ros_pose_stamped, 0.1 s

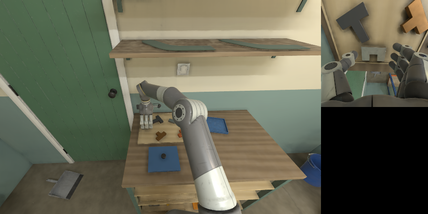R 676 362 63, 0 0 -100, -98 -18 0, 95, tips 0 -60 176, 30 58 178, 0 58 178, -30 58 178. Base. Camera 25 169 736, 77 11 -63, 14 -99 0
pose: {position: {x: 0.6758, y: 0.3615, z: 0.0628}, orientation: {x: -0.768, y: 0.641, z: 0.000, w: 0.002}}
gripper: {position: 0.0948}
thumb: {thumb_x: 0.0000, thumb_y: -0.0602, thumb_z: 0.1757}
index: {index_x: 0.0303, index_y: 0.0579, index_z: 0.1779}
middle: {middle_x: 0.0000, middle_y: 0.0579, middle_z: 0.1779}
ring: {ring_x: -0.0303, ring_y: 0.0579, ring_z: 0.1779}
base: {forward: 0.0000, left: 0.0000, turn_left: 0.000}

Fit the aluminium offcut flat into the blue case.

pose: {position: {x: 0.6788, y: 0.3621, z: 0.0536}, orientation: {x: -0.768, y: 0.641, z: 0.000, w: 0.003}}
gripper: {position: 0.0955}
thumb: {thumb_x: 0.0000, thumb_y: -0.0597, thumb_z: 0.1757}
index: {index_x: 0.0303, index_y: 0.0583, index_z: 0.1779}
middle: {middle_x: 0.0000, middle_y: 0.0583, middle_z: 0.1779}
ring: {ring_x: -0.0303, ring_y: 0.0583, ring_z: 0.1779}
